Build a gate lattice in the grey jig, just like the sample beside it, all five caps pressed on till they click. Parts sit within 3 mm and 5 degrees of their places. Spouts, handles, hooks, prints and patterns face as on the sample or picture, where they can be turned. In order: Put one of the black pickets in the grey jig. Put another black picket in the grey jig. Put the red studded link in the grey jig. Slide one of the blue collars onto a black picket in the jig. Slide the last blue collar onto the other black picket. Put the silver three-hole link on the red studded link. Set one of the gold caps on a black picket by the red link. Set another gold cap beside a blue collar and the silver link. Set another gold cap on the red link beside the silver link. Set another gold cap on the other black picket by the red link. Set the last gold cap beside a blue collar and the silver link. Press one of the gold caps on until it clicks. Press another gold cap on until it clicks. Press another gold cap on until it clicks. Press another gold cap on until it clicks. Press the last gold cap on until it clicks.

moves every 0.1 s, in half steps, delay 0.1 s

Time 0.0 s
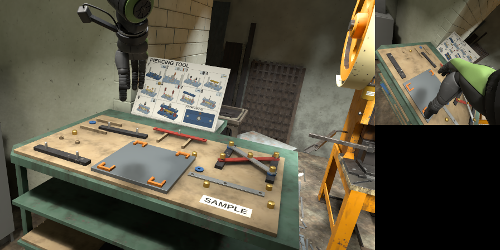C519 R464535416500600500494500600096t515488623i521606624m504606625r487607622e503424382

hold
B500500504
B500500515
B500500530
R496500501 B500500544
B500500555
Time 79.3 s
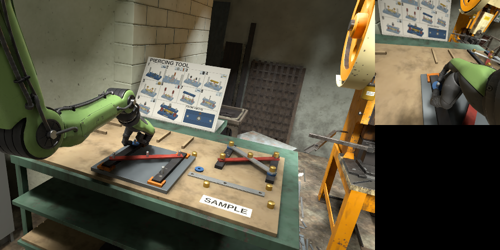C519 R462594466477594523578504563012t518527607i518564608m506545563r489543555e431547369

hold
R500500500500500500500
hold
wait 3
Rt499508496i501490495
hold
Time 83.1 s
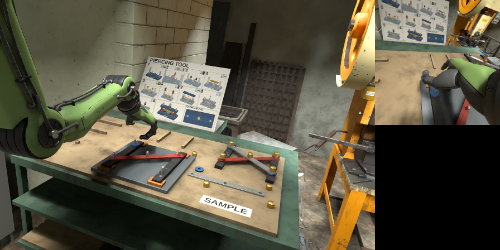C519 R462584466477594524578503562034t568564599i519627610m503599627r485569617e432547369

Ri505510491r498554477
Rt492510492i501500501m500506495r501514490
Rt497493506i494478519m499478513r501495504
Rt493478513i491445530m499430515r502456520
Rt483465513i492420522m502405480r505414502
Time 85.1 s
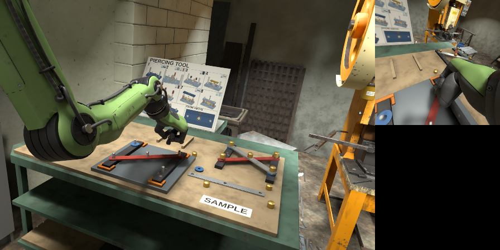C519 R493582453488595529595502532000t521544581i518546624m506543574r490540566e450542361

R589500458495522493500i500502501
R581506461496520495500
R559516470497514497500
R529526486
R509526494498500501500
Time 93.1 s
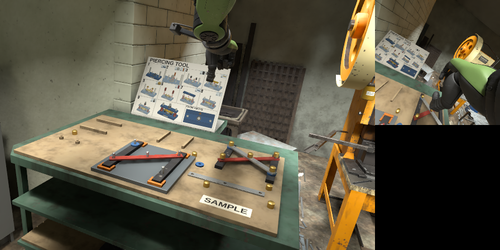C519 R519525445509592538540462583023t516521606i517574607m506544574r490540566e501455342

R498490522487498499500
hold
hold
hold
hold
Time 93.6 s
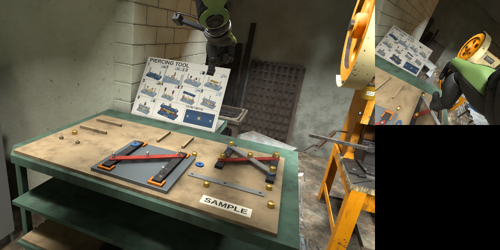C519 R519523449509595530538468587023t516521606i517574607m506544574r490540566e500441355

R499500503
R499504503
R500514500e499512503
R500524500e501522502
R500532500e499532503
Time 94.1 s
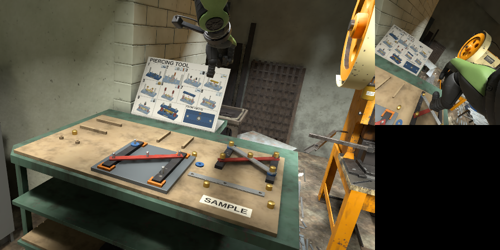C519 R519525449509595530539469587023t516521606i517574607m506544574r490540566e500442355

R501540502e499538503
R501548502e500542504
R499556503e499542507
R499552503e500542504
R501548502e501542502
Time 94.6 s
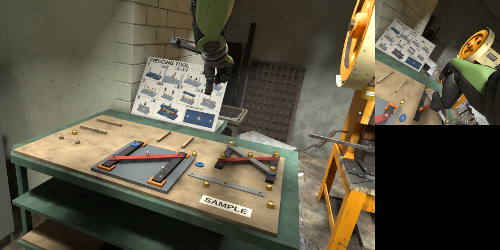C519 R519538448509595529539470587023t516521606i517574607m506544574r490540566e500453356

R501546502e500544500
R499548503e501542502
R500548504e499542503
R500546504e501542502
R501546504e500544500
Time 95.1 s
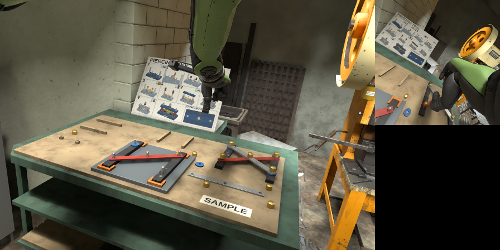C519 R519550448509595529539470587023t516521606i517574607m506544574r490540566e500465356

R501546502e500544500
R501546502e500544500
R499548503e501542502
R500546504e501542502
R500548504e501542502
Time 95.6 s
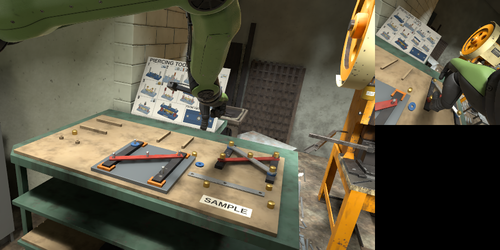C519 R519563448509595529539470587023t516521606i517574607m506544574r490540566e500478356

R501548502e501544502
R501546502e500544500
R500546504e500544500
R499546503e501542502
R499546503e500544500
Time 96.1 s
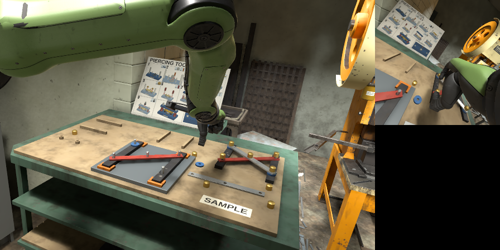C519 R519575449509595529539470587023t516521606i517574607m506544574r490540566e500490356

R501542502e501544497
R501534502e500542496
R501522502e501528497
R498512501e500514500
Re500504500
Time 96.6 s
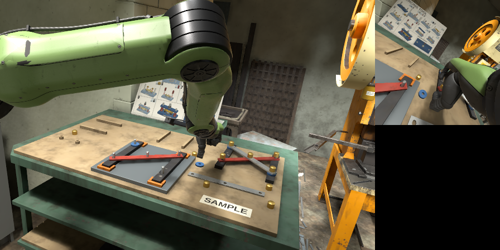C519 R520584449509595530539468587023t516521606i517574607m506544574r490540566e500501355

hold
hold
hold
R499506507491492504500
R497512514481484506500
R494518517475484508500
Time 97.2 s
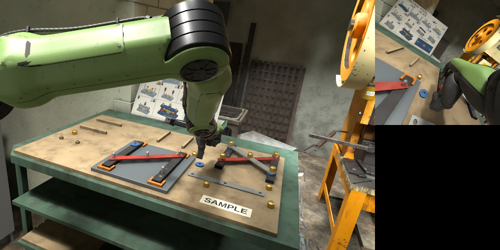C519 R519585449507596528537471588023t516521606i517574607m506544574r490540566e500500357

R491526516475488508500
R493534514475496508500
R494542511478504509500
R495544509483510505500
R497542503489510500500
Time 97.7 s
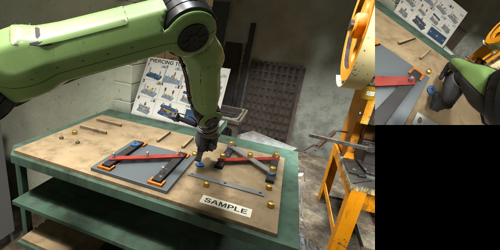C519 R517593452498600506531495595023t516521606i517574607m506544574r490540566e494494378

R500532500494508496500
R500520500497504497500
hold
R500502500
R500500500
